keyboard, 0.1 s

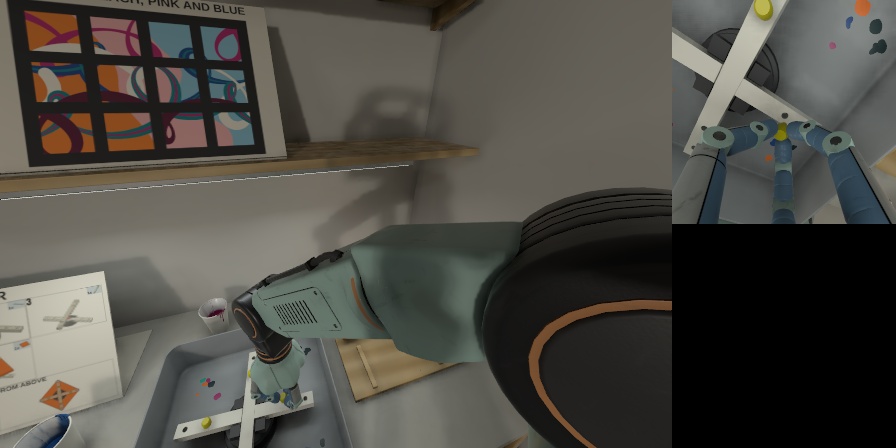R -105 519 243, 0 100 0, 95 0 31, 10, tips 0 -16 146, 8 7 148, -11 6 146. Base. Camera 613, 0 47 88, 100 0 0

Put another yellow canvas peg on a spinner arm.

> f2 w1 x10
